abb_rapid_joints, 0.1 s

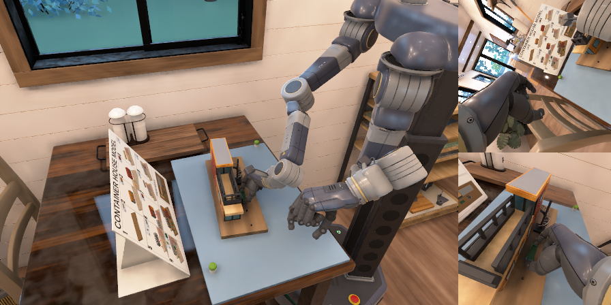R joints -45 58 -81 32 31 -95 166, 431 156 45, 38 11 -92, 29 -96 0, 24, tips 17 20 125, 15 72 126, 6 45 63, -10 43 56, -22 42 51. L joints 77 3 1 130 49 -100 -66, 285 441 245, 26 29 -92, -96 12 -23, 27, tips 15 -18 124, 15 -75 125, 6 -44 74, -10 -40 66, -22 -39 59. Torso joints 637. Base. Camera 413 890 787, 8 -79 -61, -99 -10 1
T_ROB_R: MoveAbsJ [-45.0,58.4,-81.1,32.4,31.2,-95.2,166.0], vmax, fine, tool0;
T_ROB_R: g_MoveTo 23.6;
T_ROB_R: Set_thumb [16.9,20.0,124.6];
T_ROB_R: Set_index [15.0,72.4,125.6];
T_ROB_R: Set_middle [6.4,44.6,62.6];
T_ROB_R: Set_ring [-10.4,43.2,55.7];
T_ROB_R: Set_little [-22.0,41.9,50.8];
T_ROB_L: MoveAbsJ [77.4,3.0,1.0,130.2,48.7,-100.0,-66.1], vmax, fine, tool0;
T_ROB_L: g_MoveTo 26.5;
T_ROB_L: Set_thumb [14.8,-18.0,124.4];
T_ROB_L: Set_index [14.9,-75.3,125.3];
T_ROB_L: Set_middle [6.5,-43.7,74.2];
T_ROB_L: Set_ring [-9.8,-40.2,65.9];
T_ROB_L: Set_little [-21.6,-38.9,59.5];
Set_torso [637.2];
Set_base [0.0,0.0,0.0];

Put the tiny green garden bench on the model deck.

T_ROB_R: MoveAbsJ [-45.1,58.4,-81.0,32.1,31.3,-95.1,165.8], vmax, fine, tool0;
T_ROB_R: g_MoveTo 9.3;
T_ROB_R: Set_thumb [16.6,21.9,124.2];
T_ROB_R: Set_index [15.2,70.2,125.0];
T_ROB_R: Set_middle [6.5,44.6,62.5];
T_ROB_R: Set_ring [-10.2,42.6,55.8];
T_ROB_R: Set_little [-21.6,41.9,50.8];
T_ROB_L: g_MoveTo 26.6;
T_ROB_L: Set_thumb [14.2,-17.7,124.4];
T_ROB_L: Set_index [15.5,-76.0,125.2];
T_ROB_L: Set_middle [6.5,-43.0,73.8];
T_ROB_L: Set_ring [-9.8,-40.2,65.7];
T_ROB_L: Set_little [-21.4,-38.9,59.5];
Set_base [0.0,0.1,0.0];
